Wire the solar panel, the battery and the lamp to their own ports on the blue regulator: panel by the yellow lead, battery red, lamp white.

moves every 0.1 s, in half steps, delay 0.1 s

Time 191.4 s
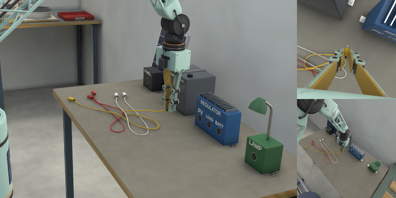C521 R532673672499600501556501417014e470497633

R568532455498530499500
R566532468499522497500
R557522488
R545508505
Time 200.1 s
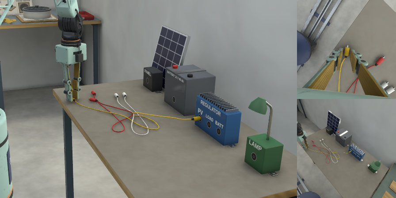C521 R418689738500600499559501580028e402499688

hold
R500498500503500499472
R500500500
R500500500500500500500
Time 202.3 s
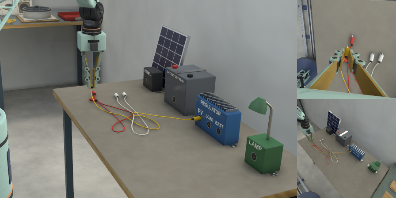C521 R442676751499600500597501525015e414499684

R547498527501538498500
R548500526501538498500
R549500527501540498500
R547498527501540498500
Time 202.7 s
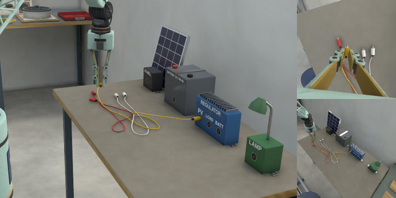C521 R452676757499600499600501497015e419504685

R547498527501538498500
R548500529502538497500
R548498529501540498500
R547498527501540498500
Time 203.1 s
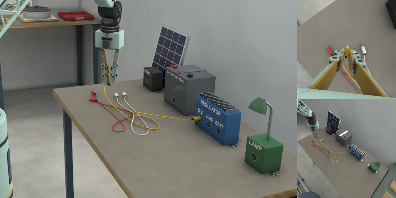C521 R461675763499600500595501469015e424509687

R547500527501540498500
R547498527501538498500
R548496526501538498500
R548500526501538498500
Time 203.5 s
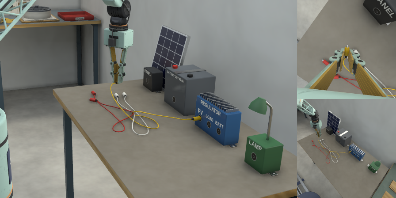C521 R471675768499600499582500443015e429515689

R547502527502540497500
R546502529502540497500
R546504529501540498500
R544506531501538498500
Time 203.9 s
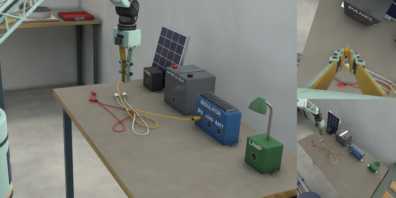C521 R481675774499600499562500422015e434522691

R543510532503536499500
R541516536504530498500
R542520534501522498500
R543516532501512498500
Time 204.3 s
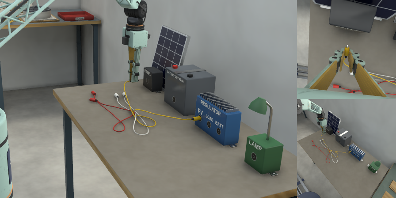C521 R490678781499600499543500410015e439533694

R542510524
R525502513
R509500504
R498498499502500497500
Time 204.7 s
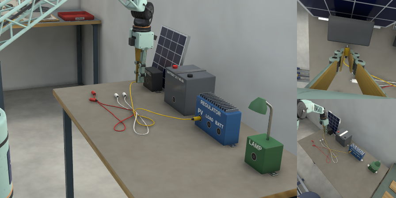C521 R495679784499600499542500409015e442539696

hold
hold
hold
hold
hold
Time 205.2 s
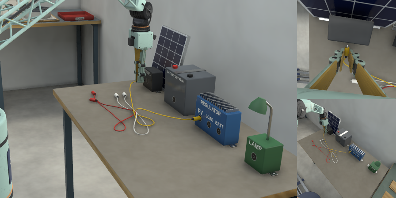C521 R495679784500600500542500409015e442538696

R507500505
R514500507
R518502510
R516502509
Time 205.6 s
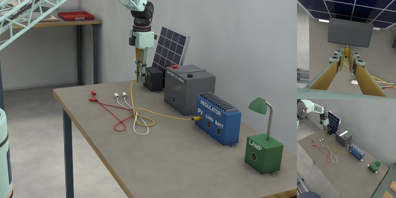C521 R497679786500600500542500409015e443540696

R513502506
R513500506
R514500507
R516500509
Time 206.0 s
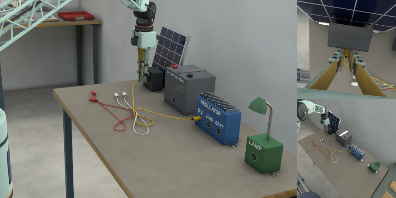C521 R499679787499600499542500409015e444543697

R519500508
R520500509
hold
hold
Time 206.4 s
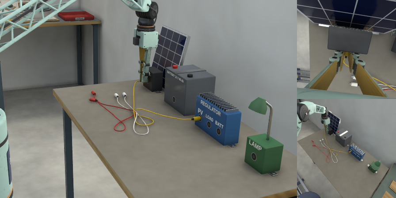C521 R500679787499600499542500409015e445545697

hold
R505500503
R498500499
R497500498
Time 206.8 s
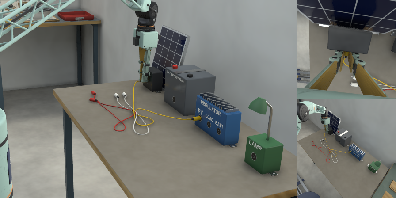C521 R500679787500600500542500409015e445543696

hold
hold
hold
hold
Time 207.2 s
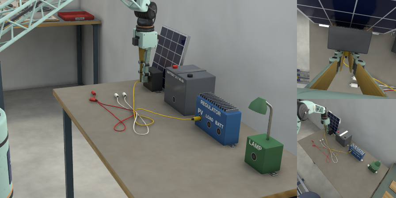C521 R500679787500600500542500409015e444543696

R500500500500500500500
hold
hold
hold
R500500500500500500513
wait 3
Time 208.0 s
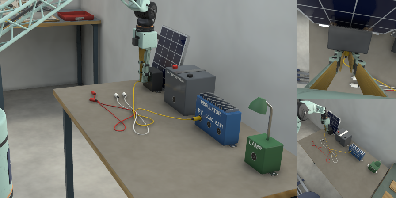C521 R500679787500600500542500409027e444543696

hold
hold
R491474496
R480450491
R466442486500498500500
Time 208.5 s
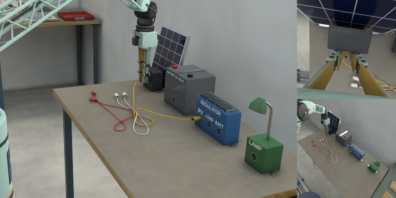C521 R499676787500600500542500409028e443538695

R459462482499494502500
R459482479497480501500
R464488478497468501500
R467496477497462501500
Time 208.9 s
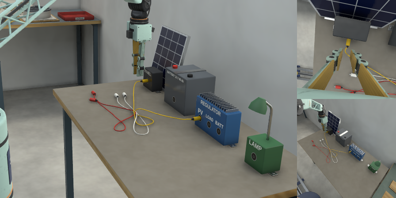C521 R491668783501600501551500414028e438527692

R467498474499460502500
R466498472499460502500
R468498473499460502500
R469502474499460502500
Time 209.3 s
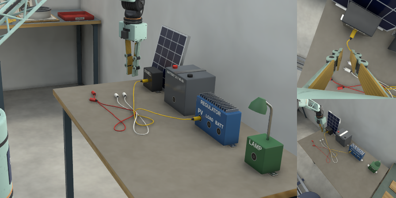C521 R484668777501600501573500432028e434520690

R469500474499460502500
R469500471497462501500
R469502471497462501500
R470502470497462501500
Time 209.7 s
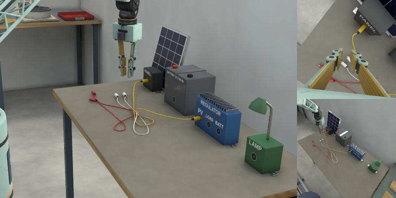C521 R478669772501600501590500455028e431514687

R472502471499460502500
R471504472499460502500
R471502472499462502500
R469502471497462501500
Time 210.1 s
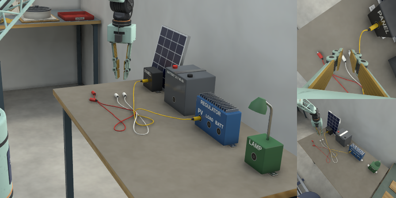C521 R472669766501600501599500483028e428508685

R469504471497460501500
R469504471499460502500
R471502472499462502500
R472502471499462502500
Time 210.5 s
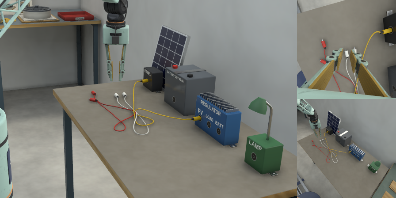C521 R465670760500600501599499512028e425504683

R471506472497462501500
R472506471497460501500
R471508472499460502500
R471510472499462502500
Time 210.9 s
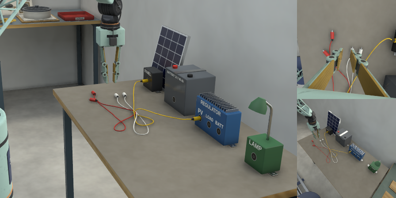C521 R459671754501600501592499540028e422500681

R471512472499462502500
R471510472499460502500
R471510472499460502500
R472512473500462500500
